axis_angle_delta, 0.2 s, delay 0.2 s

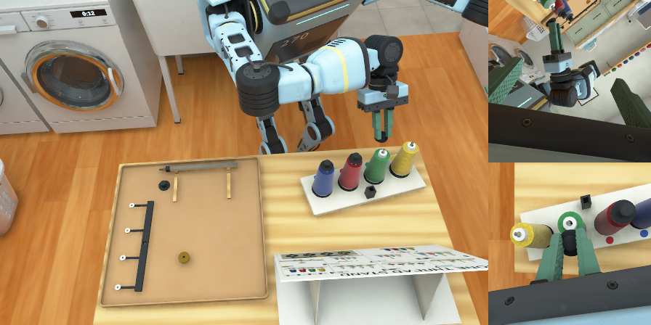R 524 -34 183, 50 -12 -86, -21 -98 2, 17. L 616 183 318, -27 -89 -38, 50 -46 73, 110. Base. Camera 954 -587 1008, -52 20 -83, 44 89 -6

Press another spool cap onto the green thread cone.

right position: 1.3 -0.3 -0.1; rotation: 0.89 0.45 0.09 0.7; gripper: 0.0
left position: 0.0 0.0 -0.1; rotation: -0.21 0.90 0.39 0.1
base: 0.0 0.0 0.0
